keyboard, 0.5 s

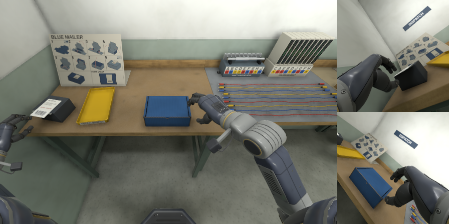R 101 381 342, -27 82 50, -40 -57 72, 52, tips 15 13 125, 24 81 125, 7 81 125, -10 40 66, -21 39 60. L -606 475 358, -3 47 88, 1 88 -47, 26, tips 15 -26 124, 23 -67 125, 6 -67 125, -10 -40 66, -21 -39 60. Base. Head 0 48. Camera 1406, 0 74 67, 100 0 0

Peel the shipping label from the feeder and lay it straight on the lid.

R> x1 L> d6 f2 w30
